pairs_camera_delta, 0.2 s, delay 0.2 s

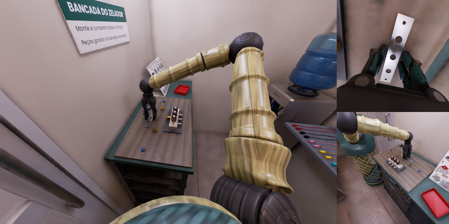R -125 30 793, 0 79 61, -99 -11 13, 44. Head -34 38. Camera 543, 0 -79 -62

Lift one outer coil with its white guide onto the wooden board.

position x=+31 y=-36 z=-24 rotation rx=+0.0 ry=-0.4 rz=-0.3 grip=-2 | head pan=+0.1 tilt=+0.0
